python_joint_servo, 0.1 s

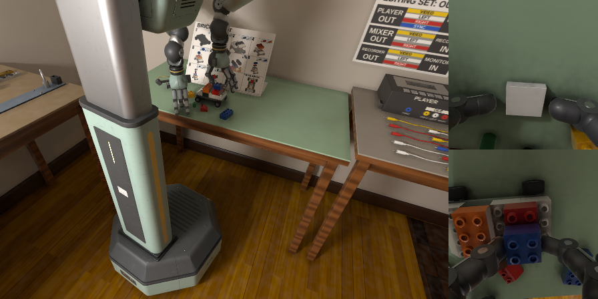R joints 88 9 -122 108 -61 -12 -94, 382 -30 829, 1 -2 -100, 19 -98 2, 25, tips 0 -22 144, 23 78 145, 0 20 146, -23 78 145. L joints 64 27 -120 118 -56 -43 34, 271 91 740, 6 -7 -100, 76 65 0, 43, tips 0 31 128, 23 -103 129, 0 -30 130, -23 -100 131. Torso joints 796. Base. Camera -510 -574 1299, 68 37 -63, 52 -85 7
right.servo_j([1.544, 0.155, -2.131, 1.886, -1.057, -0.204, -1.640])
right.gripper.move(0.025)
right.move_thumb(0.000, -0.022, 0.144)
right.move_index(0.023, 0.078, 0.145)
right.move_middle(0.000, 0.020, 0.146)
right.move_ring(-0.023, 0.078, 0.145)
left.servo_j([1.118, 0.463, -2.098, 2.052, -0.973, -0.743, 0.593])
left.gripper.move(0.043)
left.move_thumb(0.000, 0.031, 0.128)
left.move_index(0.023, -0.103, 0.129)
left.move_middle(0.000, -0.030, 0.130)
left.move_ring(-0.023, -0.100, 0.131)
torso.move(0.796)
base.move(0.000, 0.000, 0.000)

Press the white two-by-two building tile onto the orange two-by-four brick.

right.servo_j([1.532, 0.153, -2.141, 1.872, -1.049, -0.209, -1.649])
right.gripper.move(0.010)
right.move_thumb(0.000, 0.002, 0.134)
right.move_index(0.023, 0.079, 0.145)
right.move_middle(0.000, -0.018, 0.126)
right.move_ring(-0.023, 0.077, 0.145)
left.servo_j([1.117, 0.464, -2.099, 2.048, -0.967, -0.742, 0.587])
left.gripper.move(0.025)
left.move_thumb(0.000, 0.021, 0.129)
left.move_index(0.023, -0.102, 0.129)
left.move_middle(0.000, -0.020, 0.131)
left.move_ring(-0.023, -0.103, 0.129)
torso.move(0.795)
